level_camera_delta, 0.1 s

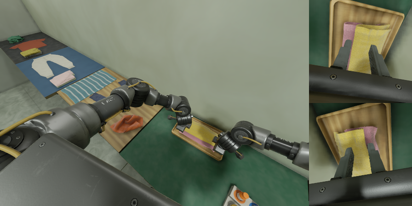R 383 703 292, 23 92 33, -53 40 -75, 28. L 200 703 420, 23 92 32, 53 -40 75, 35. Base. Head 25 48. Camera 815, 0 75 67, 100 0 0

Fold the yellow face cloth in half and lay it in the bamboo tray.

R495463492489500507540 L495463492489500508540
